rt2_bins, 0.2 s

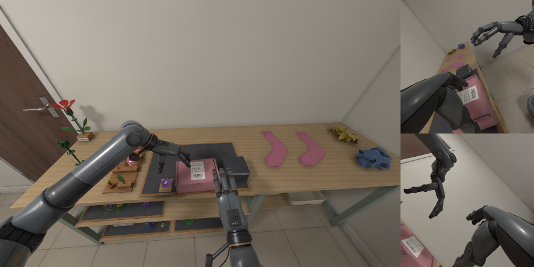R 388 -87 203, 90 -4 -43, 43 17 89, 96, tips 17 -13 122, 29 106 123, 6 107 125, -18 107 121. L 498 89 184, -9 -9 -99, -25 97 -6, 96, tips 17 13 122, 29 -106 123, 6 -107 125, -18 -107 121. Base. Camera 136 -4 639, 79 -3 -61, -4 -100 0

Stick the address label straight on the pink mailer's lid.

1 128 128 128 128 128 128 0 128 128 128 128 128 128 128 128 128 128 128 128 128 128 128 128 128 128 0 128 128 128 128 128 128 128 128 128 128 128 128 128 128 128
